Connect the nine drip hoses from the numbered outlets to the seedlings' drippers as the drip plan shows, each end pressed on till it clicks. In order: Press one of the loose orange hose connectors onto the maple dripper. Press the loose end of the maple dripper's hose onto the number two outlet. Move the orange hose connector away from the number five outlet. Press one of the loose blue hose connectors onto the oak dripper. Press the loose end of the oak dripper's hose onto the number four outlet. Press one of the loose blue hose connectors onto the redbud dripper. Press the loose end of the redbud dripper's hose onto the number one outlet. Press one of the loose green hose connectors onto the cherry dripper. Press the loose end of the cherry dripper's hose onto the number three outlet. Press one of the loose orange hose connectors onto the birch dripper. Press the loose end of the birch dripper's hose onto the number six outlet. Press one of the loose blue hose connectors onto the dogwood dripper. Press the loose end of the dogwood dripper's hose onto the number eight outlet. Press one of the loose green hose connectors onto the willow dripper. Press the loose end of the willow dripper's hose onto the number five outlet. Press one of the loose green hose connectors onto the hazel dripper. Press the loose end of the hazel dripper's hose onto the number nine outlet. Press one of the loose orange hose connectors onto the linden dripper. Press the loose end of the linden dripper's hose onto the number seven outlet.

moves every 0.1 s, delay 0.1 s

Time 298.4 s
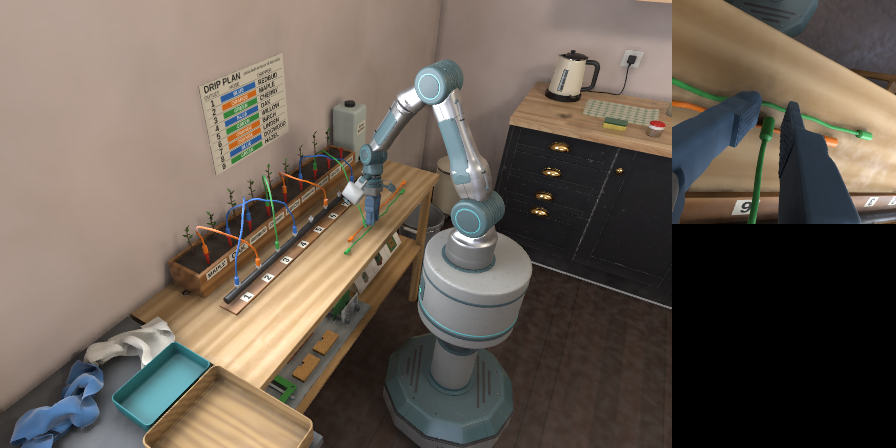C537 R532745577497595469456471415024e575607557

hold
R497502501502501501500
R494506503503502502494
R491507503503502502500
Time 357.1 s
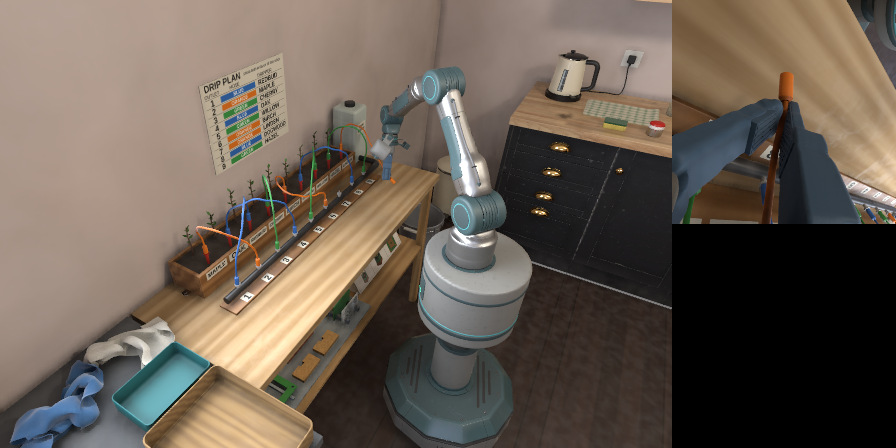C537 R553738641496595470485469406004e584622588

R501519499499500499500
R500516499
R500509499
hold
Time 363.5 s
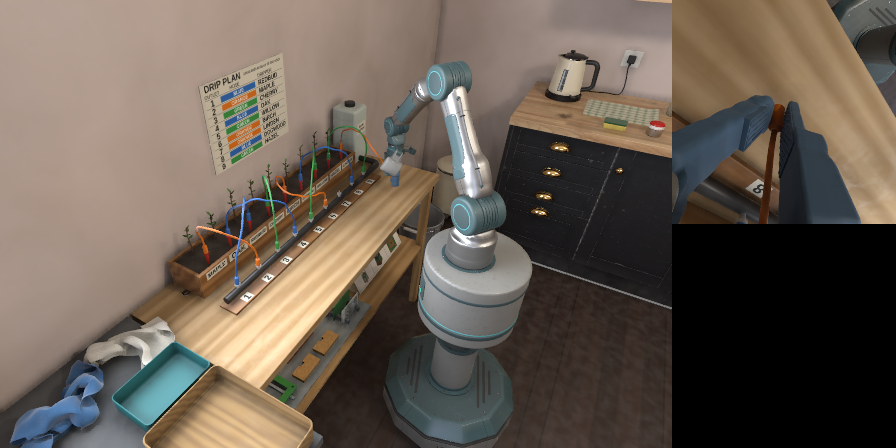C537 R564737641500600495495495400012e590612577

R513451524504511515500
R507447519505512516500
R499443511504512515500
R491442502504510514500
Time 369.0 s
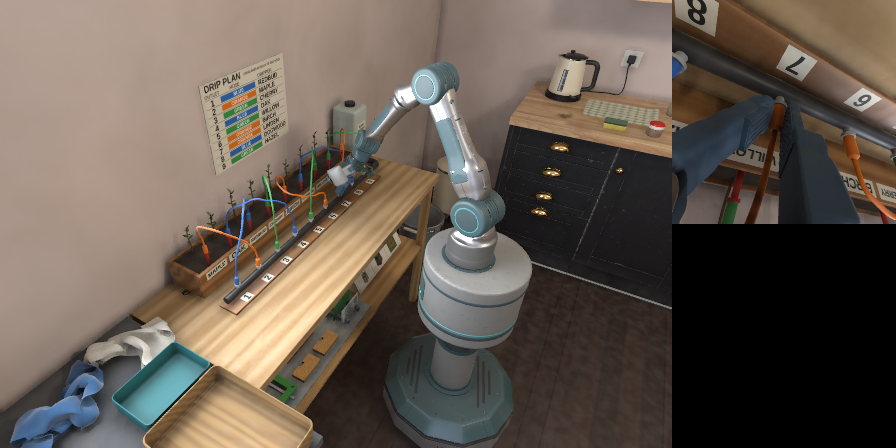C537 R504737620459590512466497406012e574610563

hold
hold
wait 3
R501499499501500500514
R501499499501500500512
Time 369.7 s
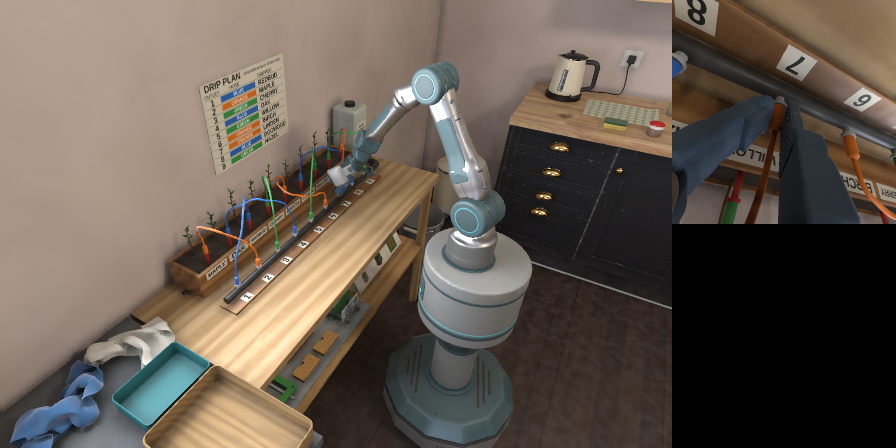C537 R504737620459590512466497406012e574610564

hold
hold
hold
R506496497
R514492494500500500540
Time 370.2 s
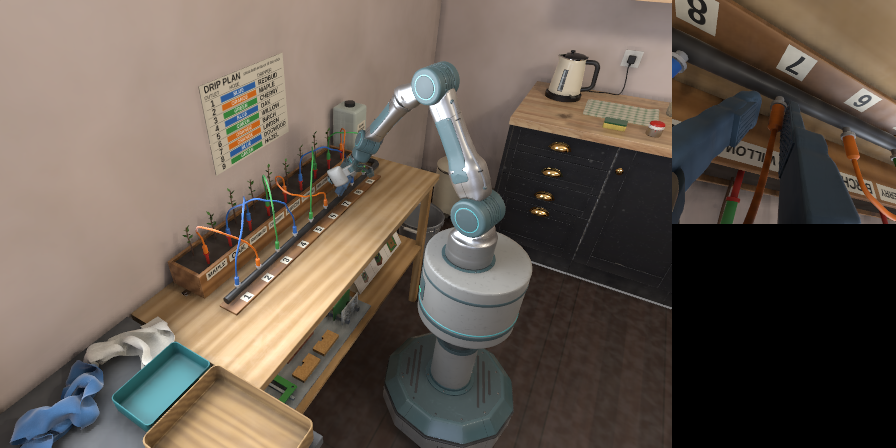C537 R504737620459590512466498406025e575609563

R523486491500500501540
R529482489500500501540
R535476488500500500540
R540470489500500499528
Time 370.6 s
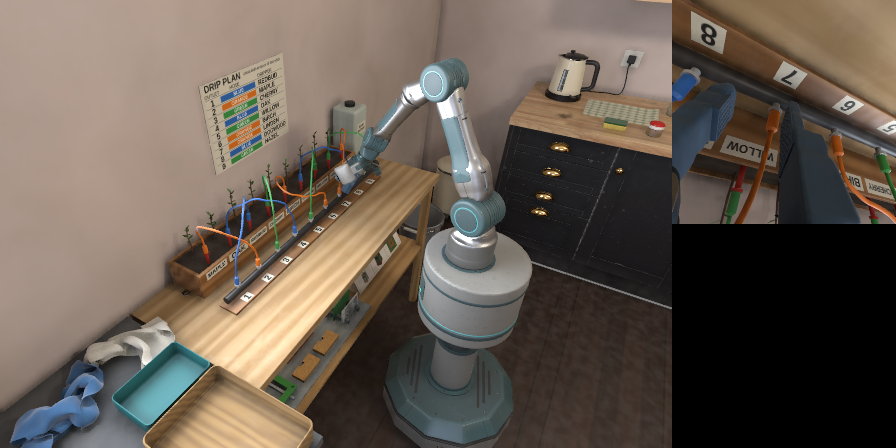C537 R513732616458590512466497406074e584604556

R543465490
R544464490
R543465490
R542466490
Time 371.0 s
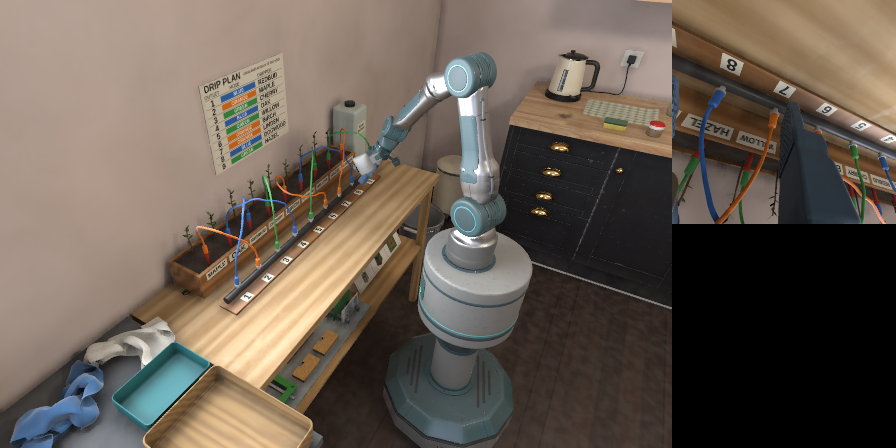C537 R530718612458590513466498406090e599597542

R535472492
R526479494
R515488496
R507494498
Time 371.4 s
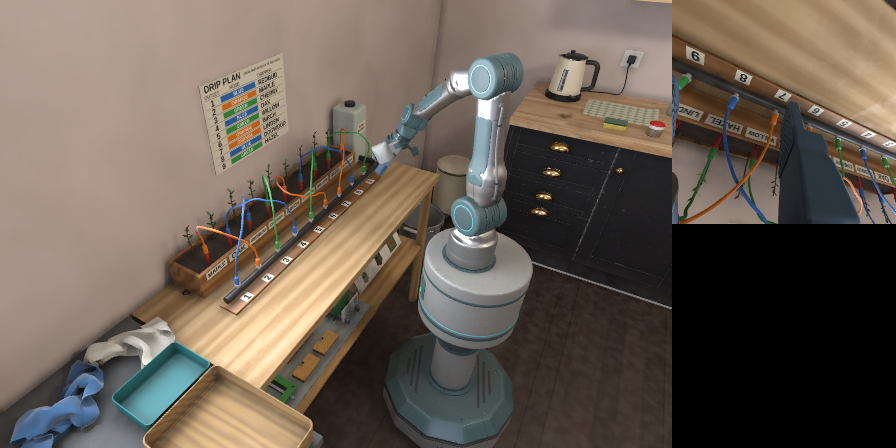C537 R542709610458590513466498406090e605595533

hold
hold
hold
hold
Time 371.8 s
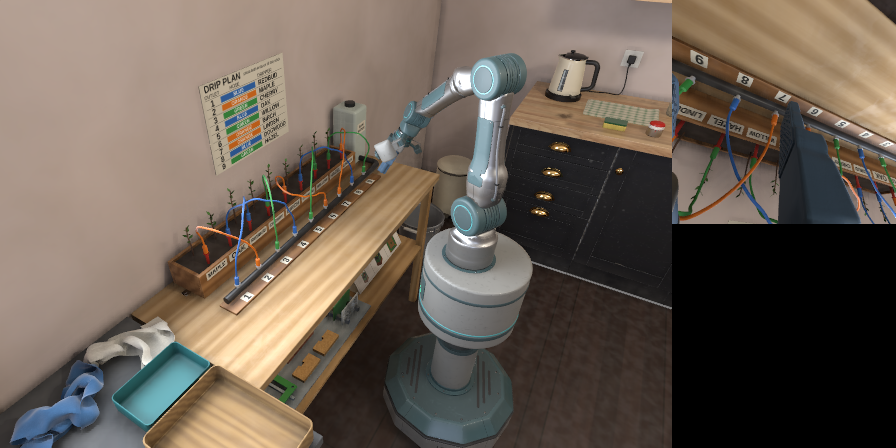C537 R544707609459590512466498406090e606595532

hold
hold
hold
hold
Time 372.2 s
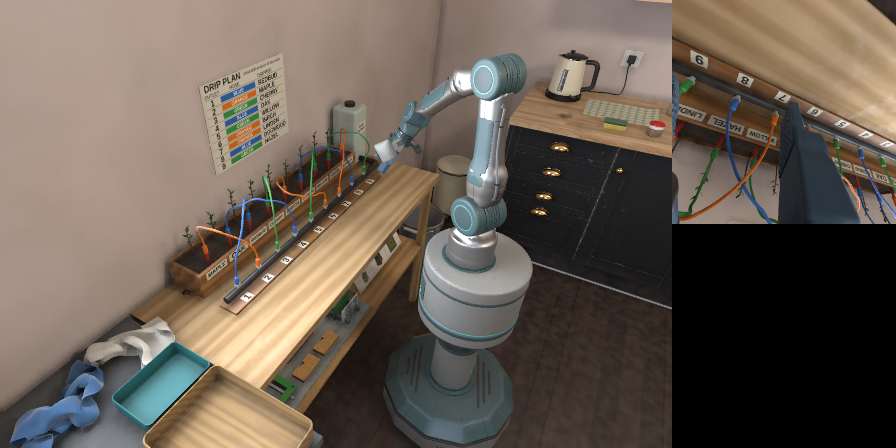C537 R544707609459590512466498406090e606595532

hold
hold
hold
hold
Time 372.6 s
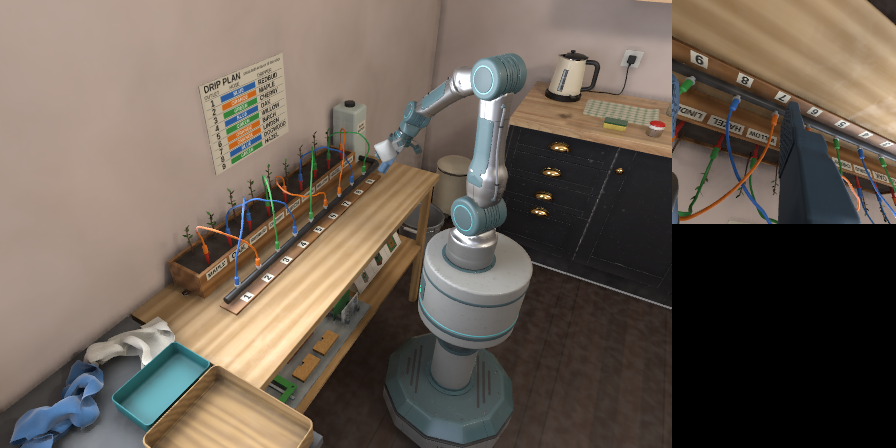C537 R544707609459590512466498406090e606595532

done
